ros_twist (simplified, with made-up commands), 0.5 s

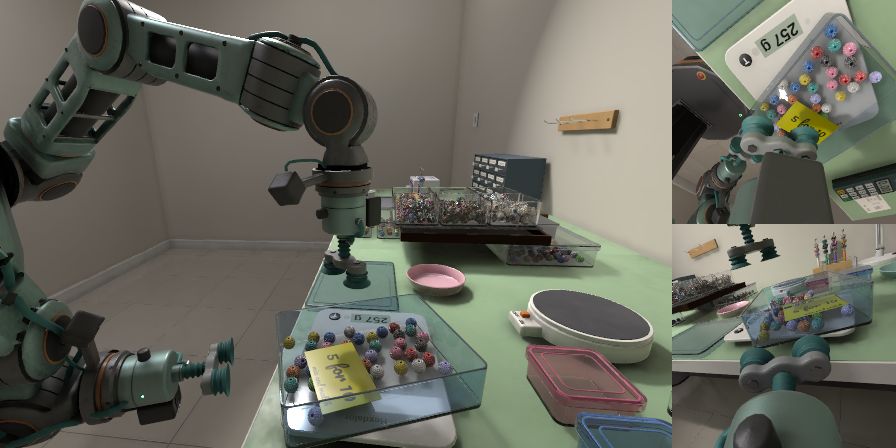R 549 7 35, 94 35 0, 35 -94 -1, 40. L 676 77 118, 0 0 -100, 68 -73 0, 40. Camera 712 -272 281, -13 96 -26, 99 12 -2

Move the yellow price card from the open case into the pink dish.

right_twist: {linear: {x: 0.000, y: -0.001, z: 0.000}, angular: {x: 0.00, y: 0.00, z: 0.00}}
right_gripper: {position: 0.040}
left_twist: {linear: {x: 0.000, y: -0.122, z: -0.003}, angular: {x: 0.01, y: 0.00, z: -0.58}}
left_gripper: {position: 0.040}
